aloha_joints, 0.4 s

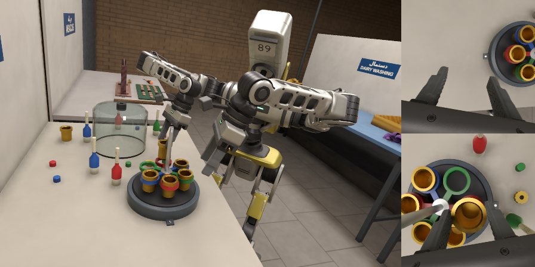R joints 116 52 -106 128 -94 89 104, 395 -215 187, 29 -17 -94, -51 -86 0, 51. L joints 113 14 -102 58 -62 77 -17, 578 28 277, 17 -30 -94, -87 -50 0, 60. Torso joints 330. Base. Camera 1072 220 571, -84 -38 -39, -46 87 16
[1.967, 0.238, -1.776, 1.016, -1.090, 1.348, -0.294, 0.55, 2.023, 0.916, -1.845, 2.228, -1.638, 1.562, 1.812, 0.46, 0.330, 0.000, 0.000, 0.000]

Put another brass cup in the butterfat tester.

[1.967, 0.238, -1.776, 1.017, -1.090, 1.347, -0.294, 0.55, 2.008, 0.916, -1.851, 2.233, -1.655, 1.552, 1.820, 0.37, 0.330, 0.000, 0.000, 0.000]
